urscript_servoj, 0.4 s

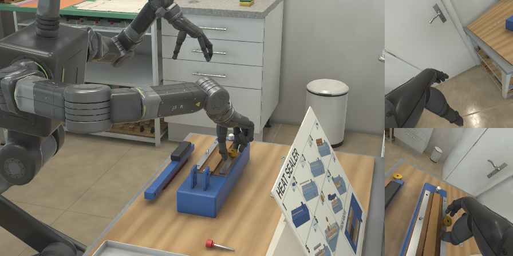R joints 110 40 -103 87 111 -46 -22, 589 -113 101, 2 4 -100, 48 87 5, 44, tips 15 17 125, 24 76 126, 6 77 125, -10 40 66, -21 40 59. L joints 16 68 35 125 76 -102 21, 386 427 195, 0 0 -100, -100 0 0, 96, tips 15 12 123, 21 -106 124, 4 -106 125, -13 -107 122, -28 -104 102. Torso joints 173. Base. Camera 736 -1506 753, -16 91 -39, 98 17 -1
servoj([1.9130, 0.7068, -1.7946, 1.5214, 1.9433, -0.7981, -0.3823]) # right
rq_move(137) # right
set_thumb([0.015, 0.017, 0.125]) # right
set_index([0.024, 0.076, 0.126]) # right
set_middle([0.006, 0.077, 0.125]) # right
set_ring([-0.010, 0.040, 0.066]) # right
set_little([-0.021, 0.040, 0.059]) # right
servoj([0.2723, 1.1926, 0.6130, 2.1778, 1.3216, -1.7747, 0.3724]) # left
rq_move(0) # left
set_thumb([0.015, 0.012, 0.123]) # left
set_index([0.021, -0.106, 0.124]) # left
set_middle([0.004, -0.106, 0.125]) # left
set_ring([-0.013, -0.107, 0.122]) # left
set_little([-0.028, -0.104, 0.102]) # left
set_torso([0.173])
set_base([0.000, 0.000, 0.0000])

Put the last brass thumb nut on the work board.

servoj([1.9303, 0.6786, -1.8058, 1.4989, 1.9401, -0.8416, -0.3639]) # right
rq_move(170) # right
set_thumb([0.015, 0.023, 0.125]) # right
set_index([0.024, 0.068, 0.126]) # right
set_middle([0.006, 0.070, 0.126]) # right
set_ring([-0.010, 0.040, 0.065]) # right
